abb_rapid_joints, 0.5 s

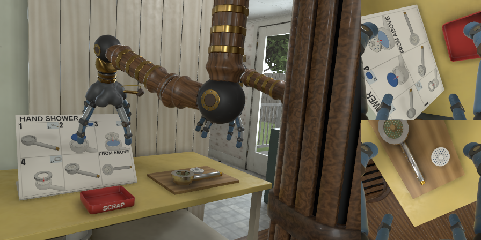R joints -33 8 16 99 10 -99 77, 582 -10 197, 5 24 -97, 54 -82 -17, 192, tips 0 -106 179, 106 0 179, 0 106 179, -106 0 179. L joints 27 -6 9 119 15 -96 6, 501 466 244, 37 -3 -93, -73 -62 -27, 192, tips 0 106 179, 105 0 179, 0 -105 179, -105 0 179. Torso joints 654. Camera -520 546 416, 94 -32 -13, -32 -95 6
T_ROB_R: MoveAbsJ [-33.0,8.2,16.1,98.8,10.1,-99.4,76.9], vmax, fine, tool0;
T_ROB_R: g_MoveTo 192.1;
T_ROB_R: Set_thumb [0.0,-106.0,179.1];
T_ROB_R: Set_index [105.7,0.0,179.3];
T_ROB_R: Set_middle [0.0,105.7,179.3];
T_ROB_R: Set_ring [-105.7,0.0,179.3];
T_ROB_L: MoveAbsJ [27.1,-6.2,8.7,119.4,15.0,-95.8,6.3], vmax, fine, tool0;
T_ROB_L: g_MoveTo 192.0;
T_ROB_L: Set_thumb [0.0,106.1,179.0];
T_ROB_L: Set_index [105.5,0.0,179.1];
T_ROB_L: Set_middle [0.0,-105.5,179.1];
T_ROB_L: Set_ring [-105.5,0.0,179.1];
Set_torso [653.6];

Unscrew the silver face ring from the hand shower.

T_ROB_R: MoveAbsJ [-31.7,6.1,17.6,98.3,16.6,-95.1,73.3], vmax, fine, tool0;
T_ROB_R: g_MoveTo 157.3;
T_ROB_R: Set_thumb [0.0,-90.9,179.2];
T_ROB_R: Set_index [83.8,0.0,179.3];
T_ROB_R: Set_middle [0.0,83.8,179.3];
T_ROB_R: Set_ring [-83.8,0.0,179.3];
T_ROB_L: MoveAbsJ [22.3,-15.2,8.8,122.1,20.3,-81.2,-24.0], vmax, fine, tool0;
T_ROB_L: g_MoveTo 157.4;
T_ROB_L: Set_thumb [0.0,90.9,179.1];
T_ROB_L: Set_index [83.8,0.0,179.1];
T_ROB_L: Set_middle [0.0,-83.8,179.1];
T_ROB_L: Set_ring [-83.8,0.0,179.1];
